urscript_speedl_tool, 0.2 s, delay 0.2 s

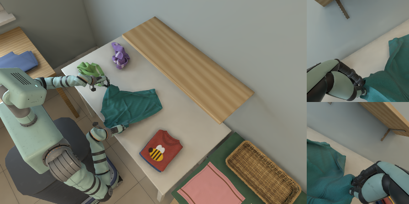R -185 1187 517, 20 92 33, 92 -29 27, 0, tips 15 36 103, 19 47 106, 7 43 105. L -305 1188 839, 32 95 -3, -62 19 -76, 0, tips 12 -34 105, 18 -44 105, 3 -42 105. Base. Camera 1276, 0 86 51, 100 0 0

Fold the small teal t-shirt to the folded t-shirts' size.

speedl(in_tool([-0.042, -0.035, -0.026, -0.15, 0.12, -0.05]), a=5) # right
rq_move(255) # right
set_thumb([0.000, 0.000, 0.000]) # right
set_index([0.000, 0.000, 0.000]) # right
set_middle([0.000, 0.000, 0.000]) # right
speedl(in_tool([-0.065, 0.000, -0.020, 0.01, 0.13, -0.02]), a=5) # left
rq_move(254) # left
set_thumb([0.000, 0.000, 0.000]) # left
set_index([0.000, 0.000, 0.000]) # left
set_middle([0.000, 0.000, 0.000]) # left
set_base([0.000, 0.000, 0.00])
